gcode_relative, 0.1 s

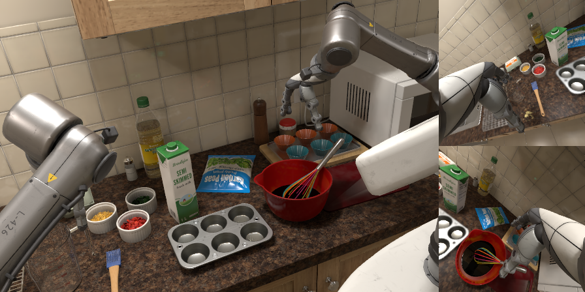R 590 -221 283, 0 0 -100, 100 -3 0, 104, tips 9 -9 133, 26 111 135, 7 112 135, -11 43 71. L 543 341 312, 0 0 -100, -100 0 0, 104, tips 9 10 133, 25 -112 135, 7 -113 135, -11 -113 131. Base. Camera -110 371 735, 78 -39 -49, -50 -86 -10

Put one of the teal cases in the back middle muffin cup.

T1 G91 G1 X15.4 Y-11.4 Z-3.5 A0.0 B0.1 C-3.5 S92.4
